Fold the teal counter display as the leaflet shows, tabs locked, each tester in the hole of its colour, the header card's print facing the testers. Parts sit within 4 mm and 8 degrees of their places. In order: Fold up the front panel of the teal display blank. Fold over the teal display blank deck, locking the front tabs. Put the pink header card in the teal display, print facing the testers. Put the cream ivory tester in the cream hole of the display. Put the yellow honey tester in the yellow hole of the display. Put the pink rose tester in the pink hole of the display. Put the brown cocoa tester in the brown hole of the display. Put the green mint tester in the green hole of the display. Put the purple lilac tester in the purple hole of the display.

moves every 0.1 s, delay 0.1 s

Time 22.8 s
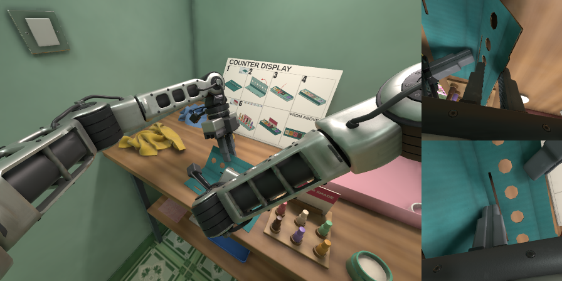C537 R515597331525559577545423545000e557519288 L515586344527590465564510576021e444543319

hold
hold
hold
R499513499495498502500
R499503498495495502500
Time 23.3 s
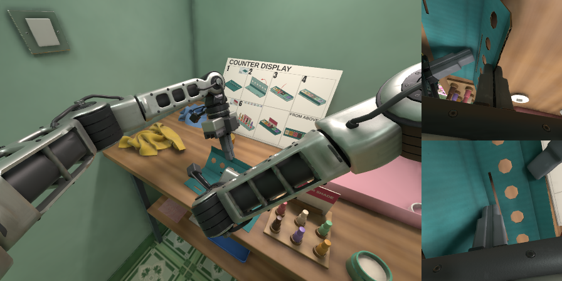C537 R515597331525559577545423545000e557519288 L515585344527590465564510576001e444543319

R496498494496494502500
R492497489
R491502489
R495510495
R499512499
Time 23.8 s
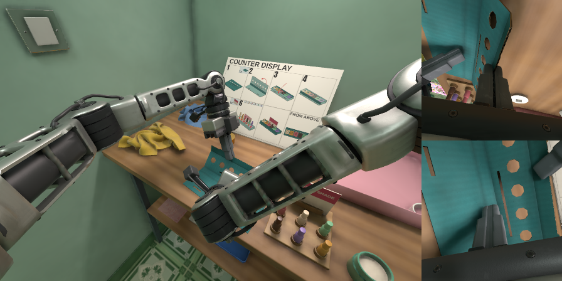C537 R513597327519562576543425550000e558517287 L515585343527590465564511576001e444542319

hold
hold
R500514499 L494493494504500496500
R500517499 L487484486509500492500
L483483482510500491500
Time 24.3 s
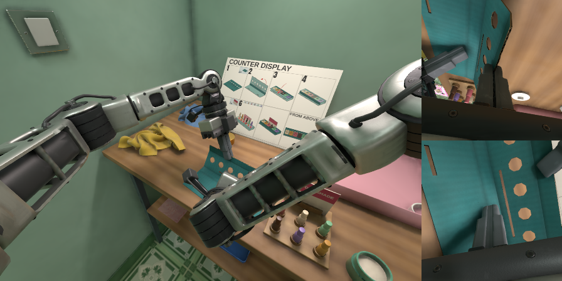C537 R512597327520560577543424548000e557518288 L513583341530590469565505576001e440542319

R500518500 L484486483510500491500
L489490489508500493500
L495495497505500495500
L506503510503500497500
L515509520502500498500
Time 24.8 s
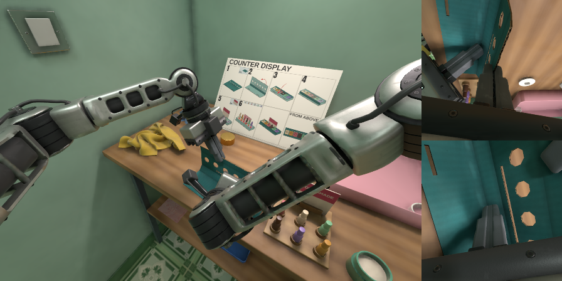C537 R512597327520559578542423548000e556518288 L507578335542589483564484575001e420543314

L516514521503500497500
L513516518504500496500
L510515514505500495500
L507513511505500495500e499504499
Re503510502 L504509507
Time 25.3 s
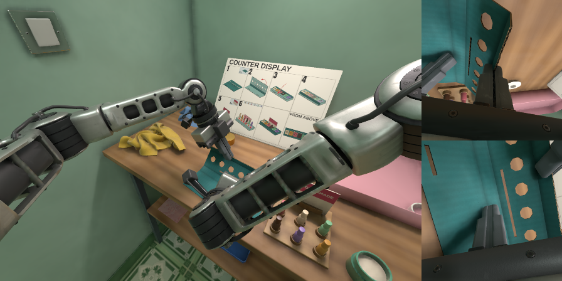C537 R512597327521559578543423548000e556519288 L515585344548587489563475574001e426546316

L502507504501500499529
hold
L500502502
hold
R500516500 L499502501498500501540
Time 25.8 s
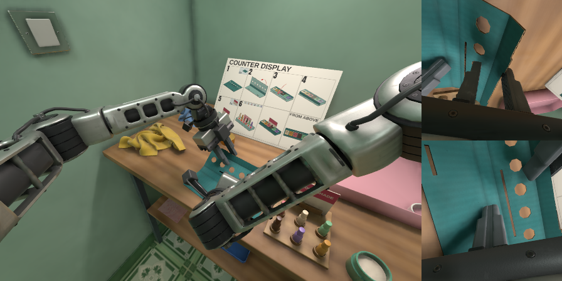C537 R512598327521559578542423548000e556519288 L515587345549587491562472573030e426547315

R500507500 L495507496493500505540
R499497500 L493512491489500509524
R496489497 L497512494487500511500
R492483491 L503508497487500511500
R485488483 L504506498490500508500
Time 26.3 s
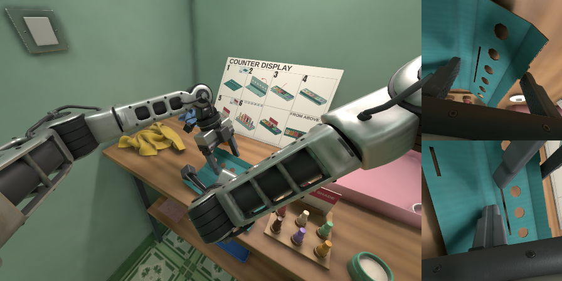C537 R511594325519563576543425551000e558516287 L514591342537590476564494576084e431547316

R481496478 L502506497495500505500
R486508484e487510503 L498504496
R495517494e496521505 L496502494
R500522500e501526505 L493499491500500500500
R500521500e501523504 L489495488
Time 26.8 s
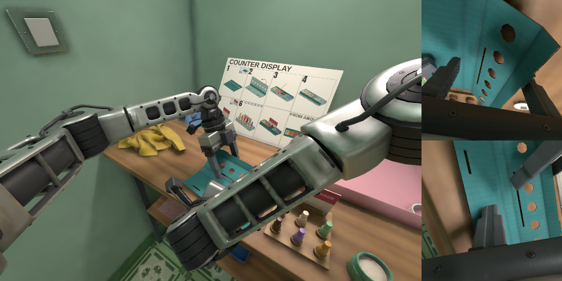C537 R505597318519563575543426551000e552519287 L513593339531590470565503576084e436547317

R500515500 L486493484
L484495483
R500516500 L483495482498500501500
L484494483497500502496
L485495483496500503500
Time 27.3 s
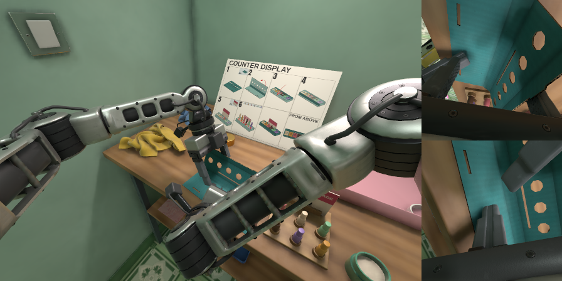C537 R505598319520560578543423548000e552525289 L505589330531590469564504576082e425546315

L486495484496500503492
L486495486496500503500
L487497487496500503492
R500516500 L488499488496501503500
R500515500 L490501490496501503495
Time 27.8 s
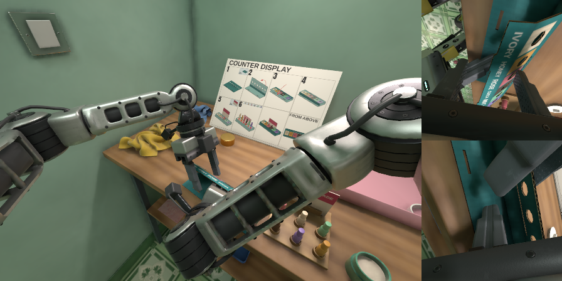C537 R505598319521560578543423548000e552525289 L498586321526590464564512576065e418545313

R500509500 L493503493497500502500
R499503499 L496504496
R496499495 L497504498
R491495490 L497503498
R483495480 L497506497501500499500
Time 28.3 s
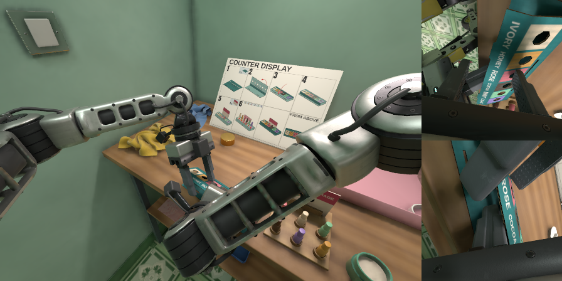C537 R504597317520562576543425550000e552523288 L495587318524589461564515575060e415545311

R478495473498500501500 L497508496503500498500
R478496466492502504500 L496510495504500496500
R484496464486504506520e500506501 L496512495504500496500
R497492470483505506500e515505502 L497511497504500497500
R510487479481506505538 L498508498504500497500
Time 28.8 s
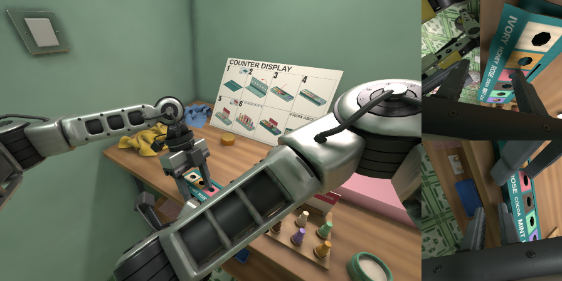C537 R495594300518574565550437559020e546524288 L493591315529590467564507576060e410547308

R522488489479507504500 L499506498
R529491496479506503540 L500504499
R533494504480505504536
R534497511480504505522 L500502500
R531501515481502506500
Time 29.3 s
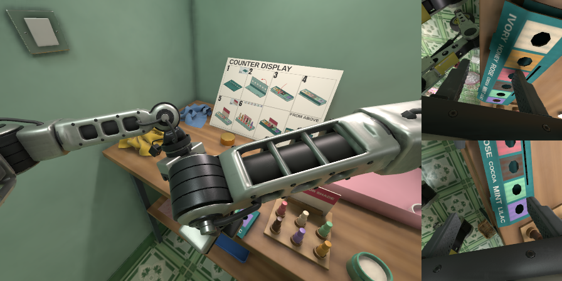C537 R508588297516594530561467572106e568525287 L493593315532590470564503576060e408548306

R526503516483501507500
R519505515485501509500
R513507512488500510500
R507505507493500507500
hold
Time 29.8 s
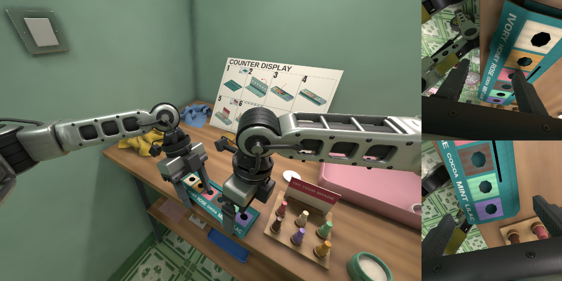C537 R520591304501600501565499576108e587531281 L492593315531590469565503576060e408548306

hold
hold
R498510500498500501500
R497519500497500502500
R498520500497500502500
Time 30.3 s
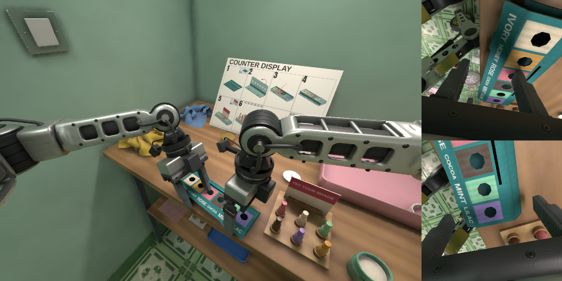C537 R519594305498600498565502576108e588533281 L492593315532590469565503576060e408548306

R500517499498500502500 L500501500
R500511500498500501500
R500504500498500501489
hold
R500503500499500502488
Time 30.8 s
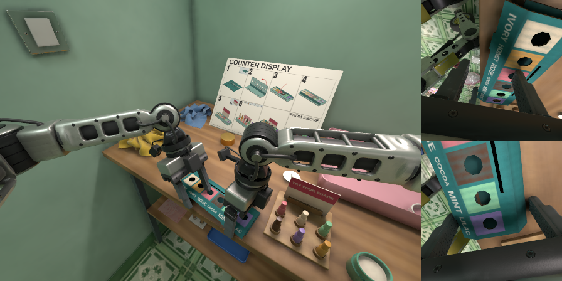C537 R519599305496600495565507576097e588538281 L492593315532590470565503576060e408548306

R500503500498500502500 L500499500
R500502500497500502490 L499498499
R500503500497500502490 L499497499
R499503499497500503495 L500497499
L500497500
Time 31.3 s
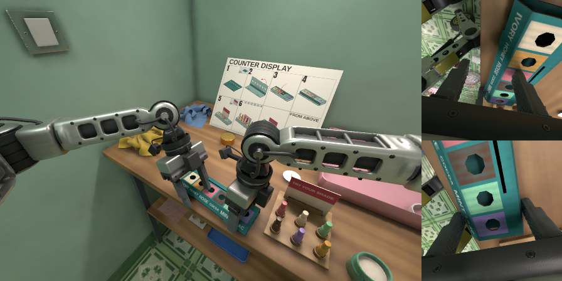C537 R520599305494600493565509576076e588538281 L492592315531590470564503576060e408547306

hold
hold
R498503498498500501490
R498503498498500501490
R498503497499499501494
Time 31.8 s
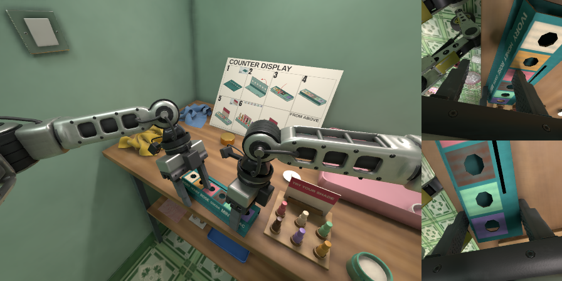C537 R520599306494600493565510576068e589539280 L492591315531590469565504576060e408547306

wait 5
L500500499
hold
L500500499
hold
hold
R498503498500500500500 L500505500
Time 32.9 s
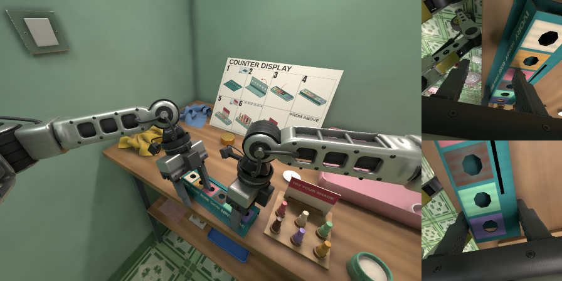C537 R520599306494600493564509576063e589539280 L492591314531590469565503576060e408547306

R499503499502500498500 L500510500
R499503499503500497500 L500511500
R499503499503500497500 L500513500
R499502499502500498500 L500515500
L499517500
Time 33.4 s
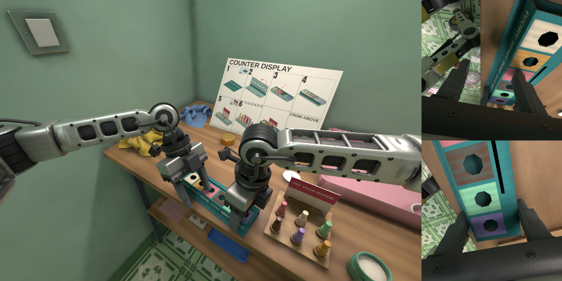C537 R520600306498600498565502576064e588538281 L493593315533590471565501576059e407548306

hold
R499502499500499499490
R499502499500499499490
R499502499500500499490 L500517500
hold
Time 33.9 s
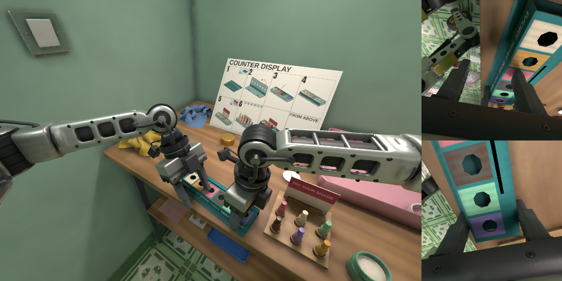C537 R520600306499600499565502576061e588538282 L493593315534590471565500576058e406548306

L500516500
L500512499
L500511500
hold
hold
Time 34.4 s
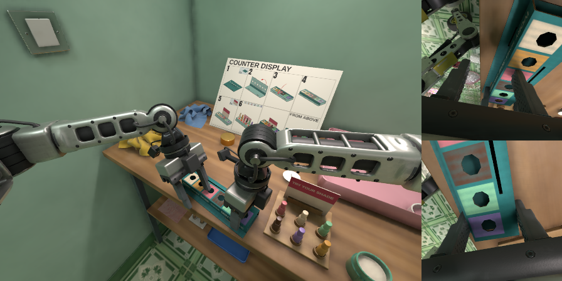C537 R520600306499600499565502576059e587538281 L492593315534590471565500576059e407548306

R500501501500500500500
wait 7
R500501501500500500517 L500509500
R500499501 L500507500
R500493500 L500506500
R500483499 L500504500
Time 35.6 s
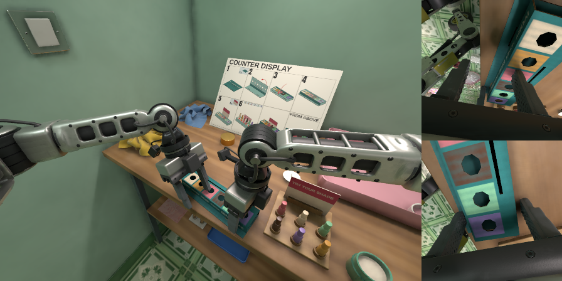C537 R520600306499600499565502576076e588538281 L492593315533590471565501576059e407548306

R501470499 L500497500
R504460499 L501486500
R515461493500505499500 L503469499
R528469487500511499500 L506459499500500501497
R538482483500514500500 L519462499502499503500
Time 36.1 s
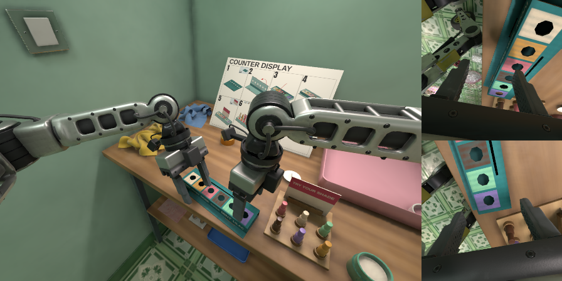C537 R523583304499600499567501574076e591529279 L493586314532590469564503576060e408545307

R544492481500516500500 L533471499504498505496
R546496480500517500500 L543484498506498507500
R545496479500516500500 L547494499506498507496
R545497479499516500500e534498458 L548497499506497507500
R545497480499517500500 L548497498506497507496
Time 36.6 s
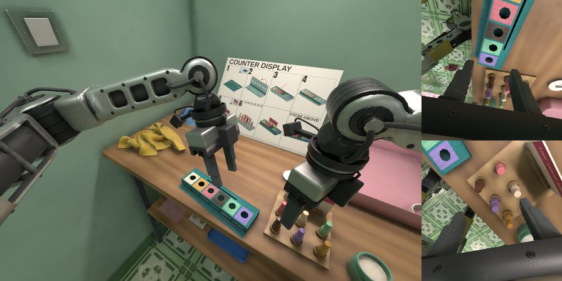C537 R546576293499600500586501551076e612527262 L511573314523595477562504579049e429538317

R545496480499517500500 L549497498507497507500
R545496480500516499500 L549497498507497506496
R545497479500516499500 L548497498506497506500
R545496479499517500500 L547497499506497507497
R546496479499517500500 L547497499507498507500
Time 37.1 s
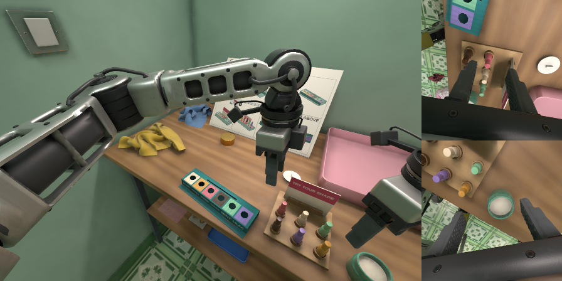C537 R571574282499600500598501521076e626528234 L538571313511599490557503582041e462530317

R545496480500516499500 L545497498506498506500
R544496480500516499500 L534497499505498504500
R541497482500515500500 L522498500504499502500
R531498486500511500500 L511499501
R521498490499508499500 L503500500500500500500
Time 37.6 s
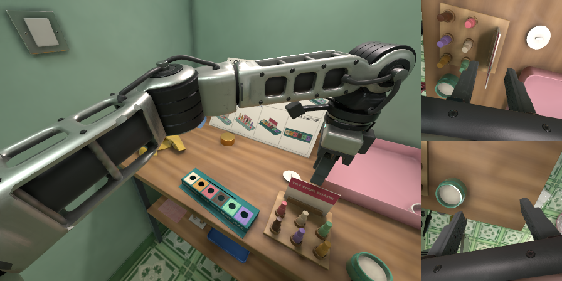C537 R596572271498600501599502489076e629532207 L559569312500600500553500585038e487524307

R510499495499504499500 L500501501
R503500499
hold
hold
L499510499500500500494
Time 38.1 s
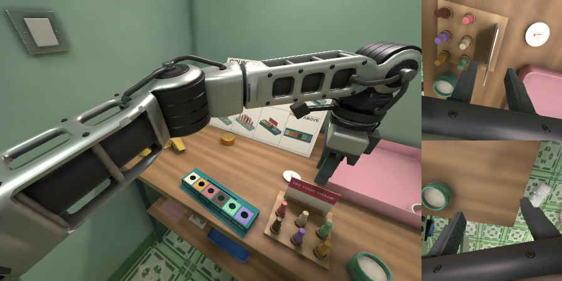C537 R602572268499600500598501482076e628532202 L560569312500600500553500585038e489524306

L499520498500501500486
L499525499
L500524499500500500494
L500518500
L500511500
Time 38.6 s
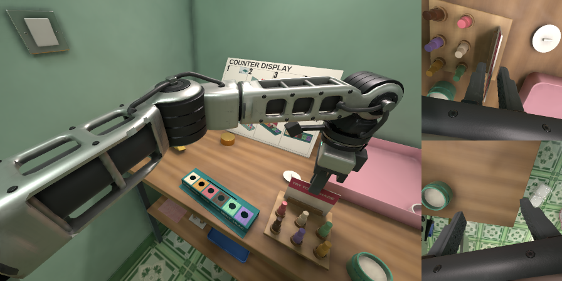C537 R602572268499600500598501482076e628532202 L560580311500600500554500584018e488529307

hold
L500501500
L500500500500500500496
hold
L500500500500500500486
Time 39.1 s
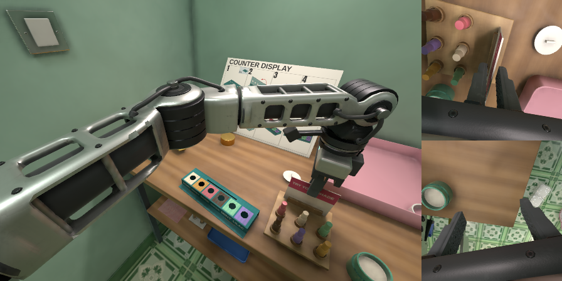C537 R602572268499600500598501482076e628532203 L559582311500600500554500584014e488530307

hold
hold
hold
L500491500
L499480500
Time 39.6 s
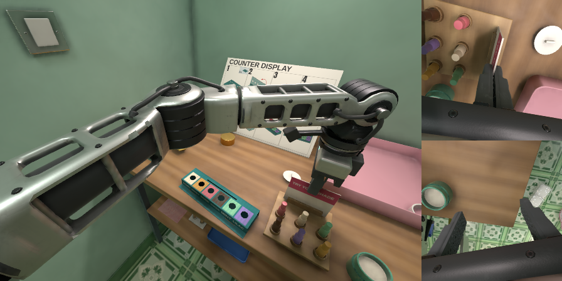C537 R602572268499600500598501482076e628532203 L559582311500600500554500584001e488530307

L494468501
L486462503500501500500
L470471506500502500500
L456486509500503500500
L450495510500504500500
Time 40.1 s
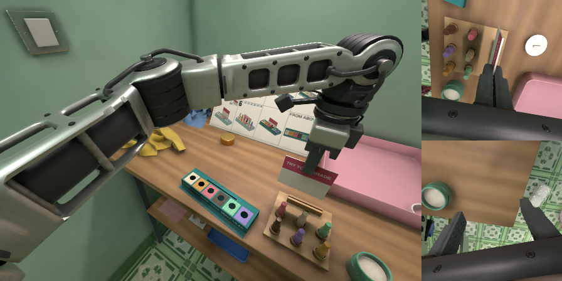C537 R602572268499600500598501482076e628532203 L550566313500600500556500583001e481523310

L449499510500504501500
L449501511499504501500
L449501511499504500500
L449503510499503500500
L452506509500503501500
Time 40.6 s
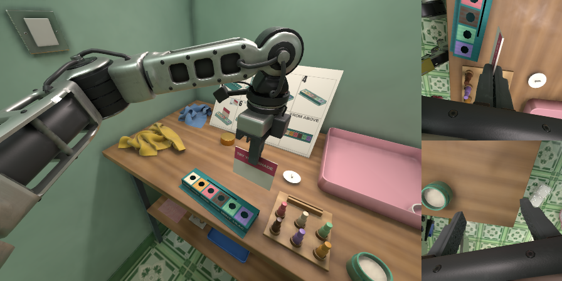C537 R602572268499600500598501482076e628532202 L522565319501600500562499579001e453524318

L463514507500503501500
L476521505
L488523503
L496520501
L499512500
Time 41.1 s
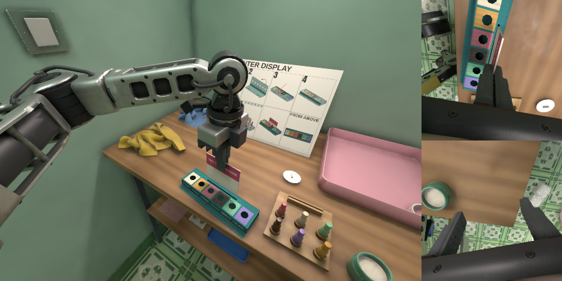C537 R602572268499600500598501482076e628532202 L507575322500600500564500577001e436529318

hold
hold
hold
L501501500499501499500
L501502501497502497500
L500503502497501496500
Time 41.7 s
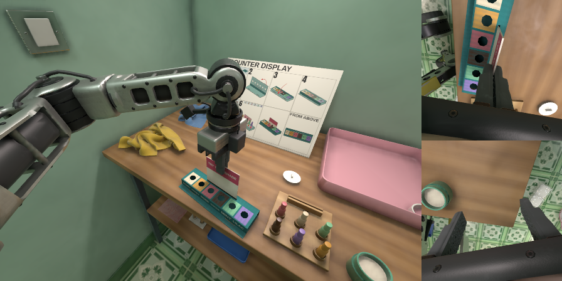C537 R602572268499600500598501482076e628532203 L507577322501600499565500576001e435531318

L500504501
L500504500500500500500
L499503501
L499502501501500502500
L500502499503500503500
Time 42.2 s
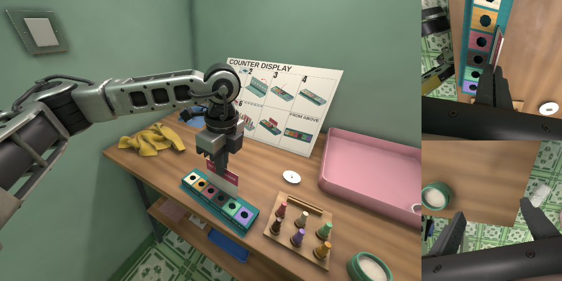C537 R602572268499600500598501482076e628532203 L507579323503600497565500576001e434533318

L502503498503500503500
L502505499e502496500
Re500500500 L501505500e500498499
L500505500
L500505500
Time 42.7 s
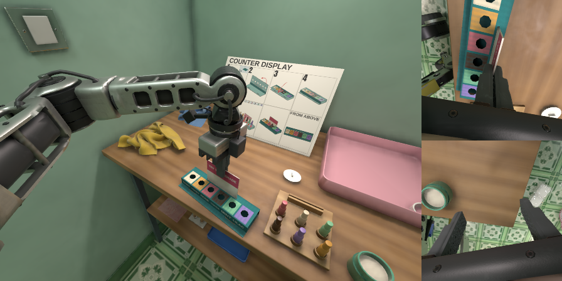C537 R602571268499600500598501482076e628533203 L507580322500600500565500576001e435532318

L500506500
L500505500
L500505500
L500503500
hold
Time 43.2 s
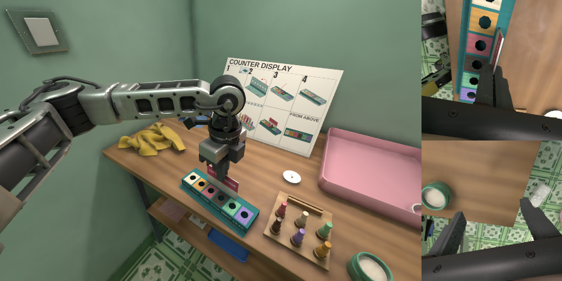C537 R602572268499600500598501482076e628532203 L507583322500600500565500576001e435533318

hold
L500501500500500500515
hold
hold
hold
L500495500
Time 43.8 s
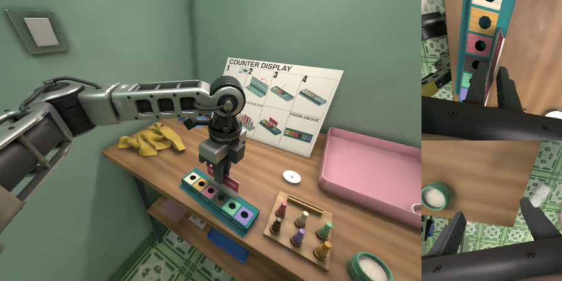C537 R602572268499600500598501482076e628532203 L507584322500600500565500576016e435534318

L500486500
L505480497500505500500
L515479493500513500500
L524486489500521500503
L531497485500528500500
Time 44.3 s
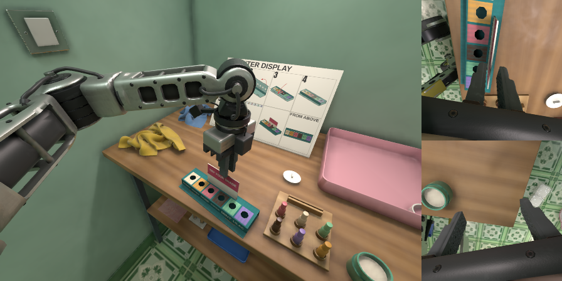C537 R602572268499600500598501482076e628532203 L512576320500600500575500566016e439530318

L534504483500532500500
L536506483500532500500
L536505483500532500504
L536505482500532500500
L535506482500532500500
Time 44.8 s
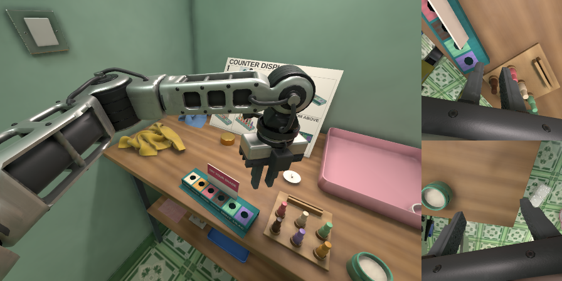C537 R602572268499600500598501482076e628532203 L531577311499600500599501511023e458530318

L535506483500533499500
L534506484500533499503
L530507485500532500500
L523509488500524500500
L516511493500512499500
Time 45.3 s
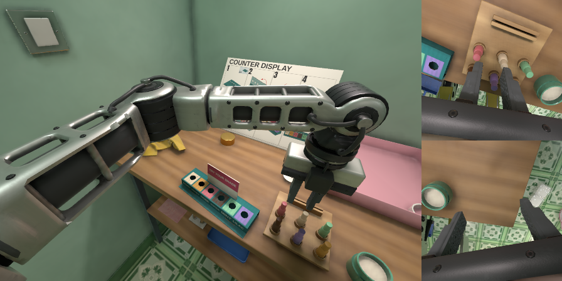C537 R602572268499600500598501482076e628532203 L549581302499600500588501452026e477532313

L509510496500504499500
L504505498500501500500
hold
hold
L499500501
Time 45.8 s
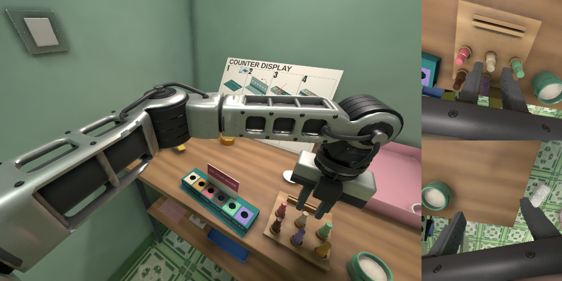C537 R602572268499600500598501482076e628532203 L553584300500600500584500446026e482533311

L499503500
L499507499
L499511499500500500496
L499513500
L500511500500500500494
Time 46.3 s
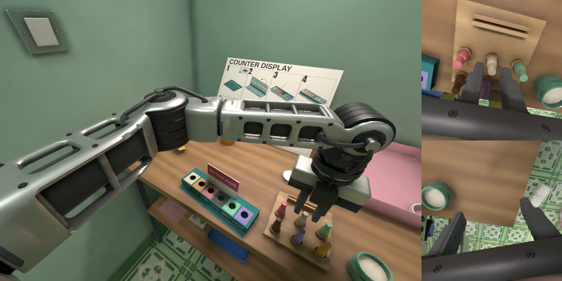C537 R602572268499600500598501482076e628532203 L552588300500600500584500446022e481535311

L500507500
L500503500
hold
L500500500500500500482
hold
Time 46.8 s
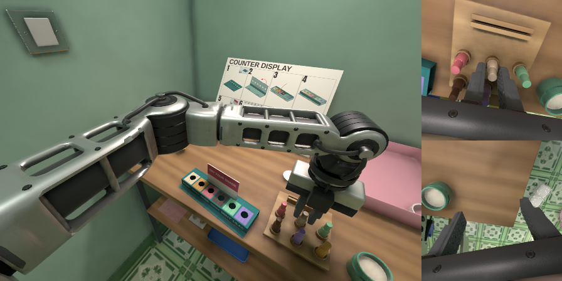C537 R602572268499600500598501482076e628532203 L552591300500600500584500446010e481537311

hold
hold
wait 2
L500490500
L500478500
L499464500
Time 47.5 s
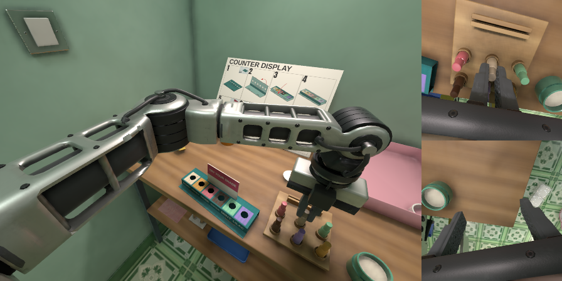C537 R602572268499600500598501482076e628532202 L552587300500600500584500446010e481536311

L497455502
L485457508500501500500
L472466514500502500500
L461480520500503500500
L454493523500503500500
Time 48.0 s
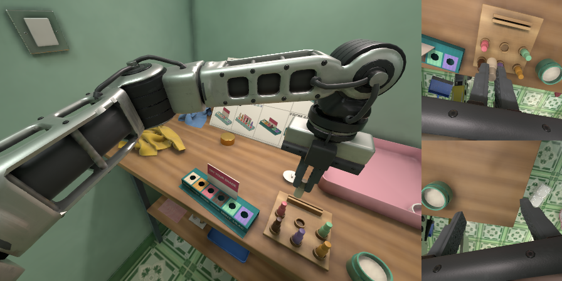C537 R602572268499600500598501482076e628532203 L543567305500600500583500444010e475525313

L452500524500503500500e449495511
L452501524500503501500e452491506
R500500500 L452500523499503501500
L452500524499503501500
L452500524500503501500
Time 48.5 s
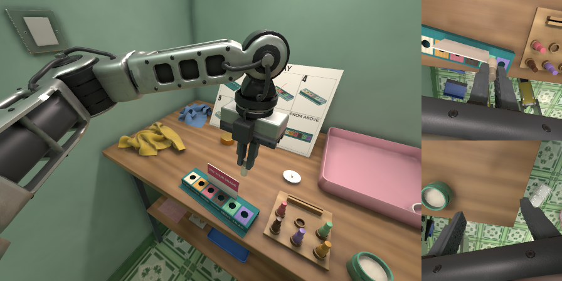C537 R602571268499600500598501482076e628532203 L516566318500600500580500439010e448523318

L452500523500503500500
L453502523500503500500
L455505523500503501500
L466514517
L479523511
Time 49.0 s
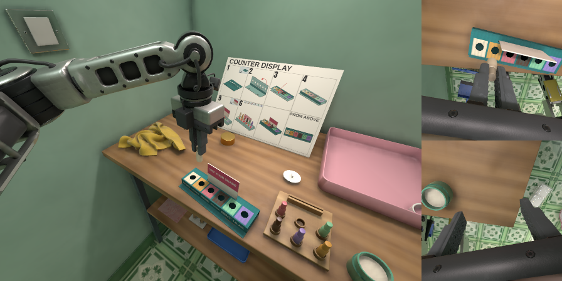C537 R602571268499600500598501482076e628532203 L491568330500600500576500435010e424527315

L490529505500501500500
L497531502
L499528501
L500522500
L501512499e500501500
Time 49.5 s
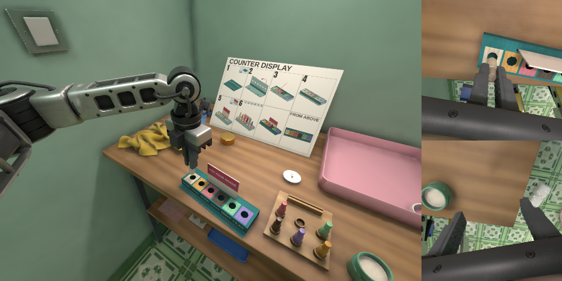C537 R602571268499600500598501482076e628532203 L487583332500600499575500434010e418534313

hold
hold
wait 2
L500501501
L500502501
L500504500
